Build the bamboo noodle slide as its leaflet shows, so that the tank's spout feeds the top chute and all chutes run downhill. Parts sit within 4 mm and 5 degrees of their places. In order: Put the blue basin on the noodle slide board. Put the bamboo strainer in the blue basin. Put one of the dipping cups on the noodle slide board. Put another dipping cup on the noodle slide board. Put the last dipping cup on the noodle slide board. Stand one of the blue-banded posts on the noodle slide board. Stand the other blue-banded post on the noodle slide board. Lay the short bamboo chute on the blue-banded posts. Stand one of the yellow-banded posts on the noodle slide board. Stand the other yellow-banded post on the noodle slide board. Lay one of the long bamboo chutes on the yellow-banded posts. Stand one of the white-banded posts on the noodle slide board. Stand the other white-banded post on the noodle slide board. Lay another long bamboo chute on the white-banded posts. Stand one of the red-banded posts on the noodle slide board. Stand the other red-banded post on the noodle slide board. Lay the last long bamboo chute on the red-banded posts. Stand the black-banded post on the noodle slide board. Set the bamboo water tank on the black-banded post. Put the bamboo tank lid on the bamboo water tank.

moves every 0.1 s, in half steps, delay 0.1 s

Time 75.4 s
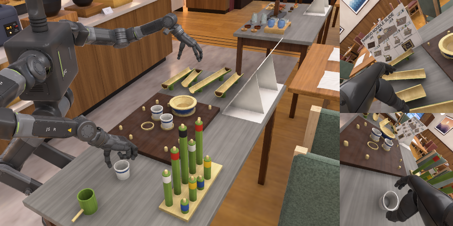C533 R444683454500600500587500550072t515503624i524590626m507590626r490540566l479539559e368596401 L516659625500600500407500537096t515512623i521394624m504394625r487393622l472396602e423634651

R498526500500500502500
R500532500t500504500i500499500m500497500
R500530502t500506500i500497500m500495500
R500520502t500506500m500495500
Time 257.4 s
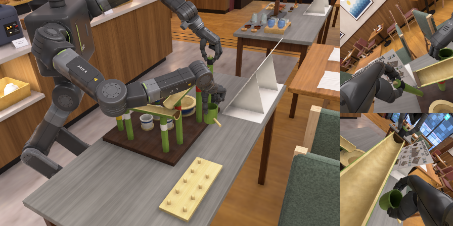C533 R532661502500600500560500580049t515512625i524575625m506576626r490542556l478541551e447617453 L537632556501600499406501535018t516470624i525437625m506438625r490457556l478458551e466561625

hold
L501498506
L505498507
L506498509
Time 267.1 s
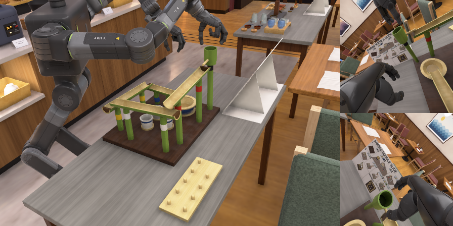C533 R538609550501600500600499494065t515506625i524587626m507587625r490541564l478539558e469589490 L497633595500600500403500526037t515479624i524427625m506427625r490460566l479461560e441560670

R485528356t500511500i500489500m500488500
R484542361500502502500t500510500i500495500m500495500
R483548365500502502500t500502500i500494500m500495500
R481552367t500503500i500495500
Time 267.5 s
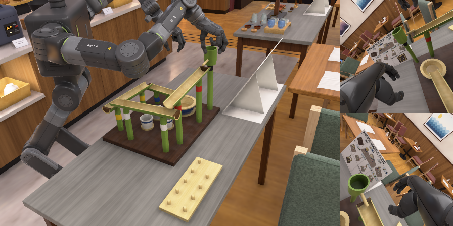C533 R535614521501600501600499493037t515521625i524574626m507572625r490540566l479539560e461596464 L497632594500600500403500526037t515479624i524427625m506427625r490460566l479461560e441560670

R479556368500504500500t500502499i500498499
R477558368t500508499i500497499m500496499r500500498l500501498e432528410
R477558370t500501500m500499500r500499500l500500499e429522417
R475560368500502500500t500504499i500497500m500498499r500500499l500500499e424518422
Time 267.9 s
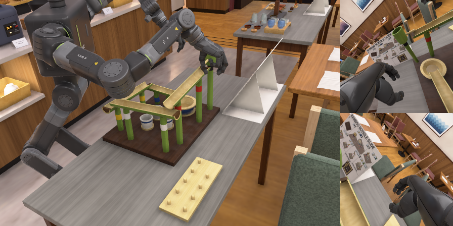C533 R532624496501600501600499491028t515526624i524569625m507568625r490540565l479539559e448602447 L497632595500600500403500526037t515479624i524427625m506427625r490460566l479461560e441560670

R474562371500504500500t500498500i500501500m500502500r500500501l500500501e423518430
R472564373e422512436
R470564375
R468564374500502500500i500500501
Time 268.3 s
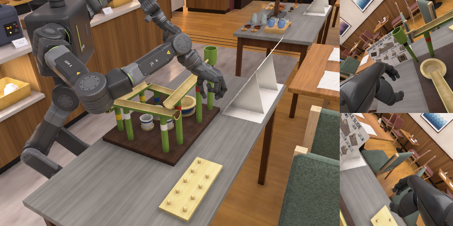C533 R527637471500600500599500489029t515525624i524569625m507569625r490540566l479539559e433605434 L497633594500600500403500526037t515479624i524427625m506427625r490460566l479461560e441561670

R464562374500504500500
R462564375
R462564377
R461562379500502500500
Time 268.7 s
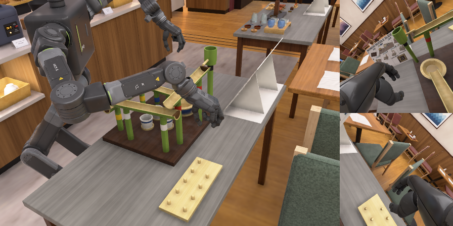C533 R520649447500600500599500488030t515524624i524569626m507570625r490540566l479539560e419605427 L497632594500600500403500526037t515479624i524427625m506427625r490460566l479461560e441560670

R456562378500504500500
R453562378
R451562383
R447562381498504500500
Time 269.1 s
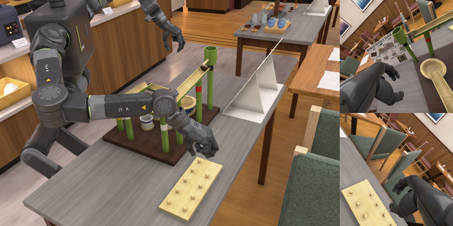C533 R512662424500600501599500486030t515524624i524569626m507570625r490540566l479539560e410604423 L497632594500600500403500526037t515479624i524427625m506427625r490460566l479461560e441560670

R445560384
R439560385500504500500
R436558387
R431556392500502500500
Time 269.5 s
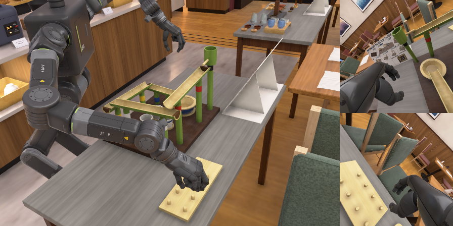C533 R502674401500600501599500484030t515524624i524569626m507570625r490540566l479539560e405604422 L497632594500600500403500526037t515479624i524427625m506427625r490460566l479461560e441561670

R430552402498502500500e490512502
R435548418
R449540440498502498500
R461534460
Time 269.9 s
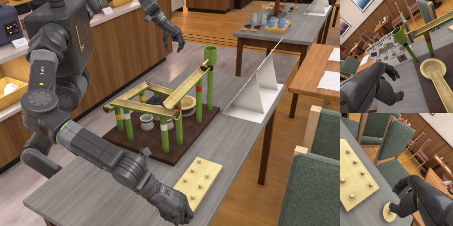C533 R489684383500600500599500483030t515524624i524569626m507570625r490540566l479539560e404608423 L497632594500600500403500526037t515479624i524427625m506427625r490460566l479461560e441560670

R479518481
hold
hold
hold
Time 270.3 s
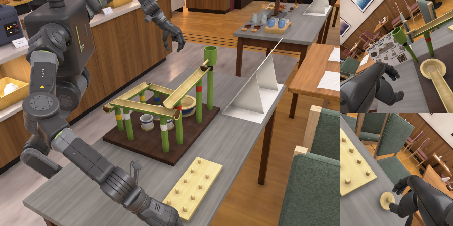C533 R485688379501600500598499482030t515524624i524569626m507570625r490540566l479539560e403609423 L497632594500600500403500526037t515479624i524427625m506427625r490460566l479461560e441560670

hold
R498498502
hold
R498500502
R499504504
R499514506500500502500
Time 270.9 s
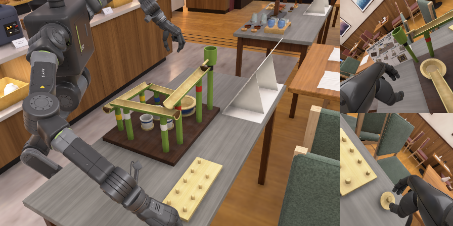C533 R485688379500600500598500482030t515524624i524569626m507570625r490540566l479539560e403610423 L497632594500600500403500526037t515479624i524427625m506427625r490460566l479461560e441560670

R499526504
R500532502t500502500i500495499m500497500
R500526502t500504500i500494499m500496500
R500516502i500494500m500496501
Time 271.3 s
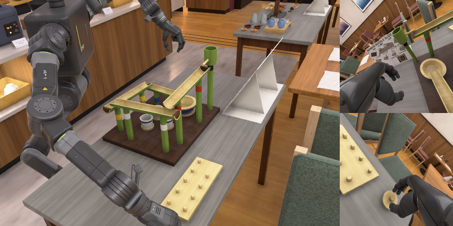C533 R485694380499600500598501482027t515525624i524566625m507568625r490540566l479539560e406614425 L497632594500600500403500526037t515479624i524427625m506427625r490460566l479461560e441560670

R498506502t500503500i500496500m500496500
Rt500503500i500496500m500495500
Rt500503500i500495500m500495500
Rt500503500i500496500m500495500
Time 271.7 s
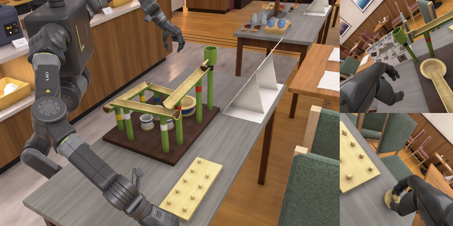C533 R485695380500600500598500482017t515529624i524560625m507562625r490540566l479539560e406615426 L497632594500600500403500526037t515479624i524427625m506427625r490460566l479461560e441560670

Rt500503500i500495500m500495500
Rt500499500i500495500m500494500
Rt500501500i500499500m500499500
Rt500507498i499499499m499498498r500500499l500500499
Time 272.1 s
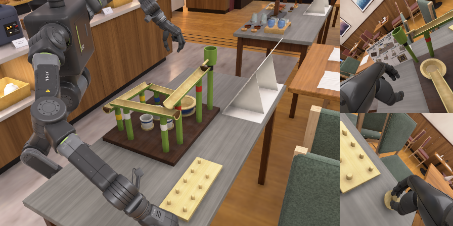C533 R485695380500600500598500482013t515529624i524556626m507558626r490540566l479539560e406615426 L497632594500600500403500526037t515479624i524427625m506427625r490460566l479461560e441560670

Rt501511497i499499499m499498498r500500497l501500497
Ri499498499
Ri499496498m500495498r500500497l501501497
Rr500500497l501500498
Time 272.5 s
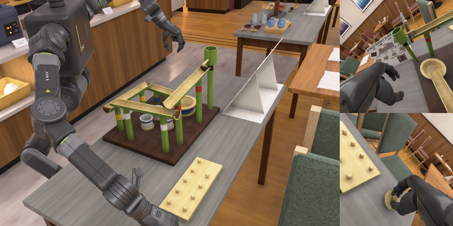C533 R485695380499600500598501482011t515532624i523557625m506559625r490540563l479539557e406615426 L497632594500600500403500526037t515479624i524427625m506427625r490460566l479461560e441560670

Rt500506499i500496499l500500498
R503492504t500505499i500497499m500496498r500500497l500500498
R510472512m500497499
R523448525t500506499r500501498l500501499
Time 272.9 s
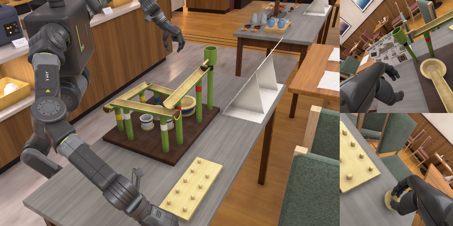C533 R485695380499600500598501482011t515531624i524556625m506558625r490540560l479540554e406614425 L497632594500600500403500526037t515479624i524427625m506427625r490460566l479461560e441560670

R538426546500498500500i499498500l500501499
R553418570500496500500
R560416589500494500500
R562418599500494500500t501507498m500496498r500501499
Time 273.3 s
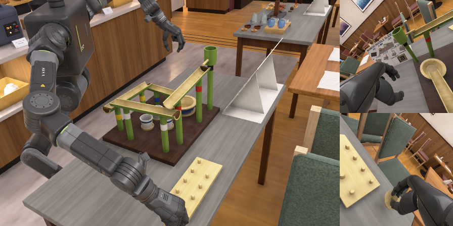C533 R492684387500600500599500483011t515531624i524556626m506559626r490541559l479541553e404607422 L497632594500600500403500526037t515479624i524427625m506427625r490460566l479461560e441560670

R559420604502494500500t501508498i499496499m500495498
R555422606502496500500t501509498l500501499
R550424611500496500500i499496498r499501498
R548426615500496500500l500501498
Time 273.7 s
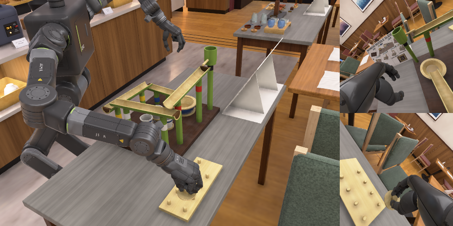C533 R505667409500600500599500487011t515532624i523556626m507559626r490542558l478541552e406601422 L497632594500600500403500526037t515479624i524427625m506427625r490460566l479461560e441560670

R544428616500494500500e530496507
R543428616502494500500e542498511
R541430621500494500500
R540430623500494500500
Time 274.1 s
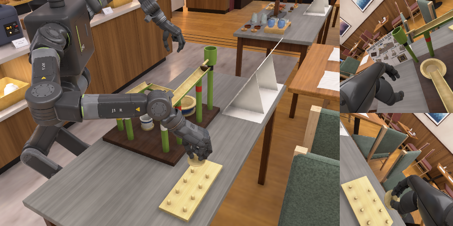C533 R513654431500600500600500491011t515532624i523556625m507559626r490542556l478542551e413601424 L497632594500600500403500526037t515479624i524427625m506427625r490460566l479461560e441560670

R536432626500494500500
R534434626t500507498i500497499
R532436626500496500500t500506498l500500501
R532436626500494500500t500507498
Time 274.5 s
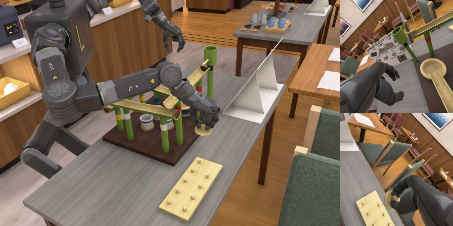C533 R521642454500600500600500494011t515532624i524556625m507559626r490542556l478542551e425603429 L497632594500600500403500526037t515479624i524427625m506427625r490460566l479461560e441560670

R530438625500494500500t500509498e577492546
R528440627500494500500l501500500
R524442628500494500500
R523442630500494500500i499496499
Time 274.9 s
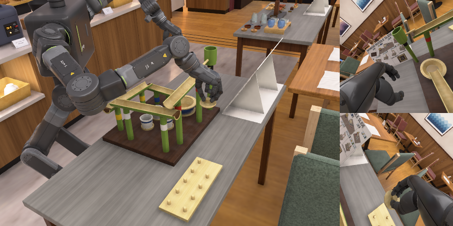C533 R527630478500600500600500498010t515532625i524556625m507559626r490543556l478542551e440602439 L497633594500600500403499526037t515479624i524427625m506427625r490460566l479461560e441560670

R523444630500494500500
R521446632
R519448633500496500500
R517450635500494500500e564468590
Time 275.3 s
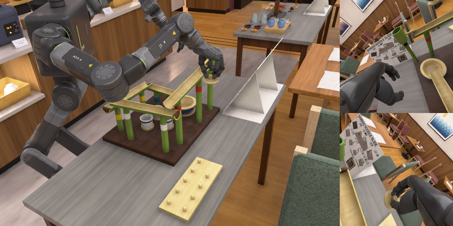C533 R531620503499600500600501501010t515532625i524556625m507559626r490543556l478542551e454599454 L497632594500600500403500526037t515479624i524427625m506427625r490460566l479461560e441560670

R517452633500494498500e559464595 L498498500
R515456633500494498500e552464599
R513460632
R512466628500496500500
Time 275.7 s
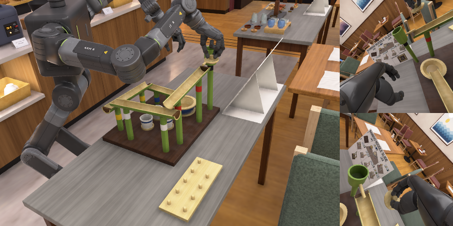C533 R535612528500600500600500505010t515532625i524556625m507559626r490543556l478542551e465592473 L497633595500600500403500526037t515479624i524427625m506427625r490460566l479461560e441561670

R511474620500496500500
R508486606502496498500
R504502583502496498500
R501514555
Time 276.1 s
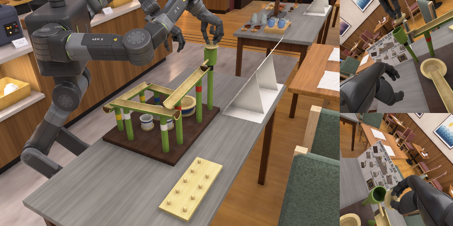C533 R537608551499600500600501507010t515532625i524556625m507559626r490543556l478542551e469588491 L497633595500600500403500526037t515479624i524427625m506427625r490460566l479461560e441560670

R499512527t501509497i499497499l500500499
R497506509
hold
hold
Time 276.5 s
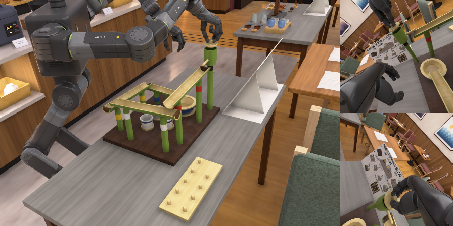C533 R538610556500600500600500508010t515532624i524556625m507559626r490543556l478542551e469589494 L497633595500600500403500526037t515479624i524427625m506427625r490460566l479461560e441560670

hold
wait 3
R497500496500500498500
R495502495
R495506497502500498500
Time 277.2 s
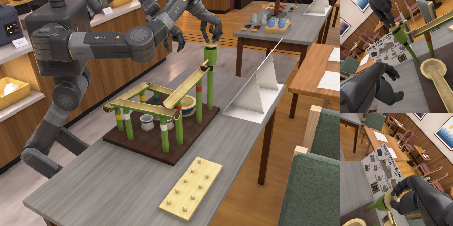C533 R538611556500600500600500508010t515532624i524556625m507559626r490543556l478542551e469589493 L497633595500600500403500526037t515479624i524427625m506427625r490460566l479461560e441560670

R495508497502500498500
R498512498
R497512496
R498510498
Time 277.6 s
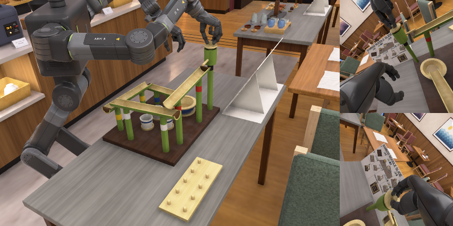C533 R537613556502600501600498508010t515532624i524556625m507559626r490543556l478542551e469591492 L497633595500600500403500526037t515479624i524427625m506427625r490460566l479461560e441560670

R498508498
R498506498
hold
hold
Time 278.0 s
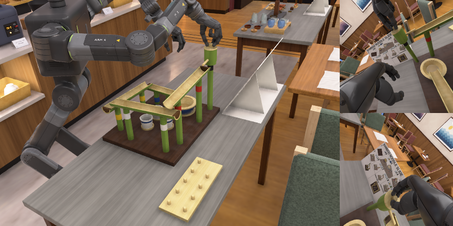C533 R537615556502600501600498508010t515532624i524556625m507559626r490543556l478542551e469592492 L497633595500600500403500526037t515479624i524427625m506427625r490460566l479461560e441560670

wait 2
Rt501505498i499498499m500496498
Rt500501500i500499500m500499500
Rt500499500i500501500m500501500
Rt500499500i500502500m500502500
Rt500499500i500503500m500503500
Rt500498500i500503500m500503500
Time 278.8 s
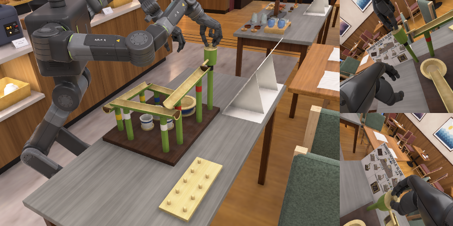C533 R537615556502600501600498508014t515530624i524557625m507560626r490543556l478542551e469592492 L497633595500600500403500526037t515479624i524427625m506427625r490460566l479461560e441561670

hold
Rt500499500i500504500m500502500r500499502l501498503
Rt500502500r500498506l500499503
Rl501498506
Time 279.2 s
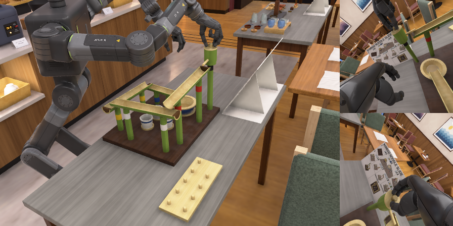C533 R537615556502600501600498508019t515529624i524562625m507564626r490541559l478541553e469592492 L497633595500600500403500526037t515479624i524427625m506427625r490460566l479461560e441560670

R497492496t500498500i500505500m500504500l500499504
R497472496t500496500r500500502l500500503e503478504
R500452490t500497500r500500502l500500502e502466500
R508434466500496500500t500493500i500506500m500506500
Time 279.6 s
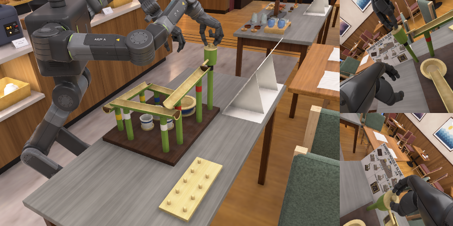C533 R537612556502600501600498508025t515527624i524567625m507567626r490541563l478540557e469591492 L497633595500600500403500526037t515479624i524427625m506427625r490460566l479461560e441560670

R515434436498494502500t500488500i500511500m500511499r500500502
R525442408498492502500t500484500i500515500m500515499r500500502l501500501
R527454396500492502500t500483500i500517500m500517500
R525466400500494502500t500482500i500517500m500517500l501500501
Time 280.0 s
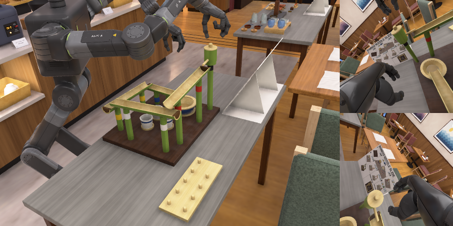C533 R542600541500600500599500512058t515511624i524583626m507583625r490540565l479540559e468584485 L497633595500600500403500526037t515479624i524427625m506427625r490460566l479461560e441561670

R520472417500494500500t500484500i500516500m500516500
R516480438
R511486456500496500500
R504492477
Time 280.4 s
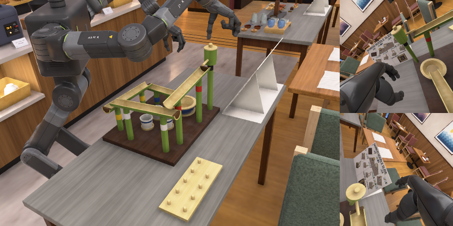C533 R546596528500600500599500516089t515495624i524599626m507599625r490541566l479539559e467582479 L497633595500600500403500526037t515479624i524427625m506427625r490460566l479461560e441561670

hold
hold
hold
hold
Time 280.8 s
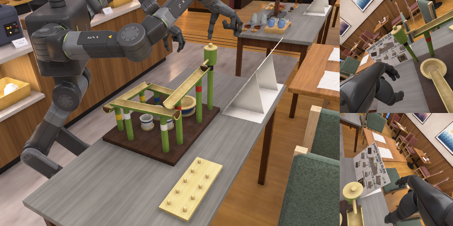C533 R546596527500600500599500516090t515495624i524599626m507599625r490541566l479539559e467582479 L497633595500600500403500526037t515479624i524427625m506427625r490460566l479461560e441561670

hold
hold
hold
hold
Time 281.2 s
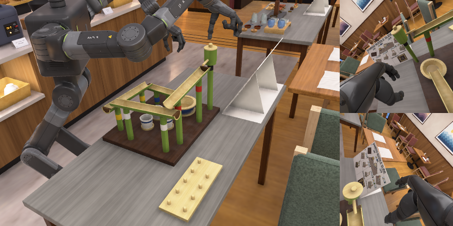C533 R546596527500600500599500516090t515495624i524599626m507599625r490541566l479540559e467582479 L497633595500600500403500526037t515479624i524427625m506427625r490460566l479461560e441561670

hold
hold
hold
hold
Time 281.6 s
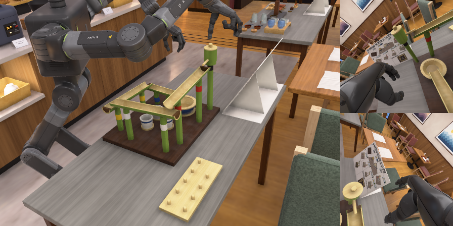C533 R546596527500600500599500516090t515495624i524599626m507599625r490541566l479539559e467582479 L497633595500600500403500526037t515479624i524427625m506427625r490460566l479461560e441561670

done
